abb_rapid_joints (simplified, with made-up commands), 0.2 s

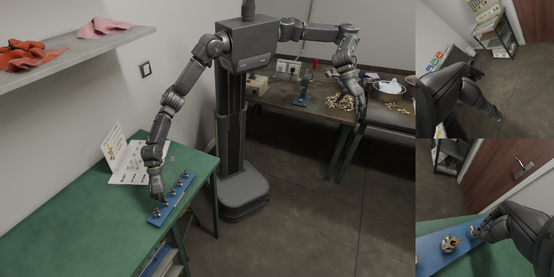R joints -1 47 17 58 62 -44 -27, 412 -634 80, 0 0 -100, 96 -28 0, 4, tips 12 27 105, 13 52 106, 6 36 62, -9 34 55, -18 33 50. L joints 80 61 -87 118 50 -69 65, 524 220 316, 0 0 -100, -100 0 0, 81, tips 13 10 103, 18 -89 104, 3 -90 105, -11 -90 102, -24 -88 86. Torso joints 929. Base. Camera 1047 -675 880, -71 30 -64, 44 90 -6
T_ROB_R: MoveAbsJ [-1.0,46.9,17.0,57.5,62.0,-44.1,-26.7], v10, fine, tool0;
T_ROB_R: g_MoveTo 4.2;
T_ROB_R: Set_thumb [12.4,27.2,104.6];
T_ROB_R: Set_index [13.1,51.8,105.9];
T_ROB_R: Set_middle [5.5,36.2,62.0];
T_ROB_R: Set_ring [-8.6,33.8,55.2];
T_ROB_R: Set_little [-18.0,32.7,49.9];
T_ROB_L: MoveAbsJ [80.0,60.6,-86.9,118.0,50.1,-68.8,64.5], v10, fine, tool0;
T_ROB_L: g_MoveTo 80.6;
T_ROB_L: Set_thumb [12.6,10.3,103.3];
T_ROB_L: Set_index [17.7,-89.0,104.3];
T_ROB_L: Set_middle [3.3,-89.5,105.3];
T_ROB_L: Set_ring [-10.5,-90.1,102.1];
T_ROB_L: Set_little [-23.7,-87.9,85.7];
Set_torso [929.3];
Set_base [0.0,0.0,0.0];

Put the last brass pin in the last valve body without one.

T_ROB_R: MoveAbsJ [-7.2,48.4,20.6,65.3,60.6,-46.3,-20.3], v200, fine, tool0;
T_ROB_R: g_MoveTo 4.1;
T_ROB_R: Set_thumb [12.6,27.2,104.6];
T_ROB_R: Set_index [13.0,52.0,105.9];
T_ROB_R: Set_ring [-8.7,33.8,55.3];
T_ROB_R: Set_little [-17.7,32.7,50.0];
T_ROB_L: MoveAbsJ [80.0,60.6,-86.9,118.1,50.1,-68.9,64.6], v10, fine, tool0;
Set_base [0.0,0.1,0.0];
